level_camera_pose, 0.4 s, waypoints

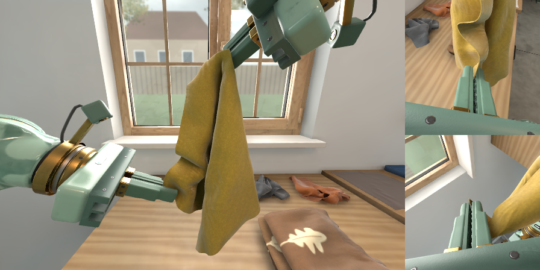R 30 -55 242, -60 46 65, 11 86 -51, 2. L -56 147 194, 87 44 23, 19 13 -97, 2. Base. Head 0 14. Camera 1179, 0 25 97, 100 0 0
R507486311440546565511586449002 L486537299587544523519513403002 B500500500 E500500

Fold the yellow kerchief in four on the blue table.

R508491309457551574503583445000 L477533299578557525516520403000
